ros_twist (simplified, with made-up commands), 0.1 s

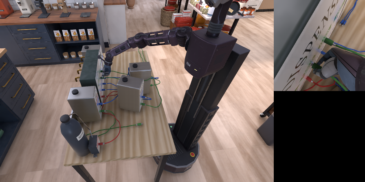R 546 -490 1038, 60 56 -57, -15 -62 -77, 5, tips 13 26 104, 13 51 105, 5 38 52, -8 36 47, -18 35 43. Base. Camera 715 477 1830, -31 -63 -71, -89 45 0

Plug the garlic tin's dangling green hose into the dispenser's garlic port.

twist: {linear: {x: -0.011, y: 0.004, z: -0.001}, angular: {x: 0.00, y: 0.00, z: 0.00}}
gripper: {position: 0.000}
thumb: {thumb_x: -0.017, thumb_y: -0.065, thumb_z: 0.040}
index: {index_x: -0.015, index_y: 0.061, index_z: 0.041}
middle: {middle_x: 0.000, middle_y: 0.000, middle_z: 0.000}
ring: {ring_x: 0.000, ring_y: 0.000, ring_z: 0.000}
little: {little_x: 0.000, little_y: 0.000, little_z: 0.000}
cmd_vel: {linear: {x: 0.000, y: 0.000}, angular: {z: 0.00}}
